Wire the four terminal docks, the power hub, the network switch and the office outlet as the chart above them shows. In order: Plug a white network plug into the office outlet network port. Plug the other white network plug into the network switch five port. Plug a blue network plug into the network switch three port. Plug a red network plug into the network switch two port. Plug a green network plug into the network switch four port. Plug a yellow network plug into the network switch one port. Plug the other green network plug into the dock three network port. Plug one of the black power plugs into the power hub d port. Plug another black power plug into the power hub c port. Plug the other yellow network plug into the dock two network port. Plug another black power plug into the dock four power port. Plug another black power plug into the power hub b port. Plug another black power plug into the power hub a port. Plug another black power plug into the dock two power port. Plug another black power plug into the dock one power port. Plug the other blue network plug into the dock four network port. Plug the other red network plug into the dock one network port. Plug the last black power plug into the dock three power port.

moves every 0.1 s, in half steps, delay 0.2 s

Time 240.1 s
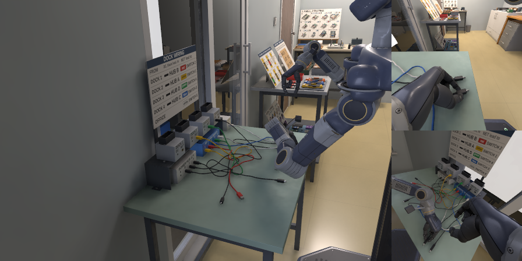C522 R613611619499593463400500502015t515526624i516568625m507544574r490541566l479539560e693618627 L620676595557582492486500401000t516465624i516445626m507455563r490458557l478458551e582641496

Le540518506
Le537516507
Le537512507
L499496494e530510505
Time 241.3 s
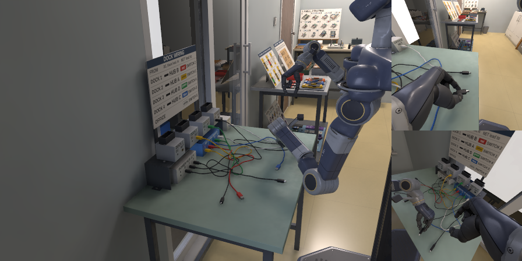C522 R613611618499593463400500502015t515526624i516568625m507544574r490541566l479539560e693618627 L612669582557582508513500401001t515465624i517444626m507455563r490457556l478458551e606654482

L451490421498446500500t504474489i503527487
L447488423500446500500t505473488i503528486
L445486423500446500500t506473488
L442486428500444500500
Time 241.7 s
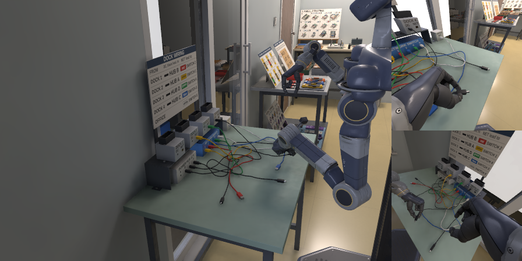C522 R613611619499593463400500502015t515526624i516568625m507544574r490541566l479539560e693618627 L600666566549582530552500415000t514465624i517444626m507455563r490457556l478458551e626656467

L440484434500444500500
L431480446500446500500
L420476457500446500500
L411476468500444500500
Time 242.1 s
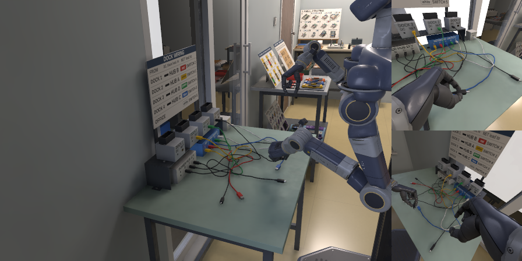C522 R613611619499593463400500502015t515526624i516568625m507544574r490541566l479539560e693618627 L587663551532581548583500444000t514464624i517444626m507455563r490457556l478458551e642652460

L406478475500444500500
L403484479500446500500
L403488479500446500500t507476490i504525488
L403492481500444500500t506483494i502518492m500499499
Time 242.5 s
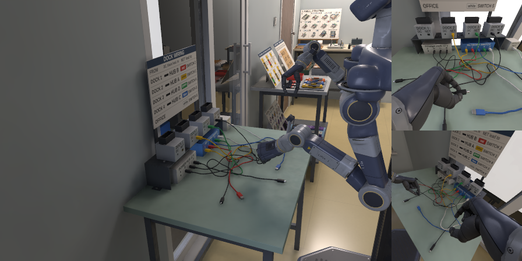C522 R613611619499593463400500502015t515526624i516568625m507544574r490541566l479539560e693618627 L566658544510581557598500483000t515464624i517444626m507455563r490457556l478458551e639654463

L403496481500444500500t505487496i502515494
L403500483500444502500t502486496i503514495
L401502483500444502500t499483494i503517493
L403506483500446500500t499480493i503520492
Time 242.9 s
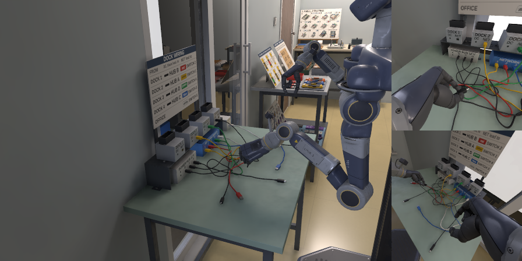C522 R613611619499593463400500502015t515526624i516568625m507544574r490541566l479539560e693618627 L544656540486581557597499524001t520465624i516444626m507455562r490457556l478458551e624656469

L403512483500446500500t498488496i502513495
L405520483500446500500i501514495
L405528483500446500500t499485495i498518493
L411534488500452500500t500482493i501520491
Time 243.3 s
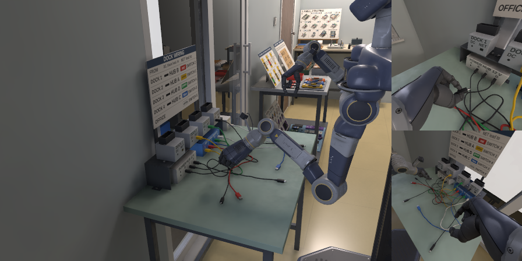C522 R613611619499593463400500502015t515526624i516568625m507544574r490541566l479539560e693618627 L521658537464581546579500561001t519465624i521444626m507454562r490457556l478458551e606655477

L417536490500458502500t501479492i503522490m500501501
L428534495500468502500t501476490i502525488
L442528503500480500500t503473488i497526486
L455522506500488500500t505472488
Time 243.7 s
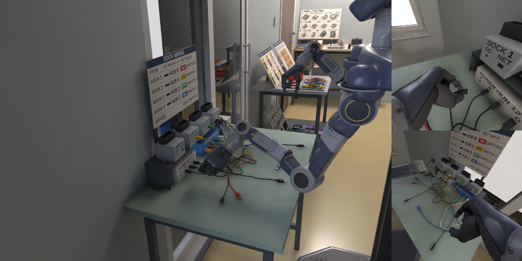C522 R613611619499593463400500502015t515526624i516568625m507544574r490541566l479539560e693618627 L500665534450581530551500586000t517466624i524446626m507455562r490457556l478458551e590649487

L467514509i505526487
L479508506
L492502501t501475489i504523489
Lt499483494i502515494m500499499
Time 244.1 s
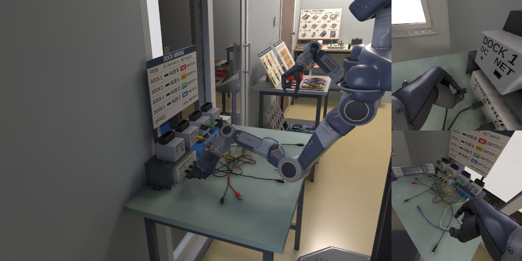C522 R613611619499593463400500502015t515526624i516568625m507544574r490541566l479539560e693618627 L489670536447581524541500591000t519466624i517445626m507455563r490457556l478458551e582643493

Lt498487496i502511496
hold
Li502513495
hold
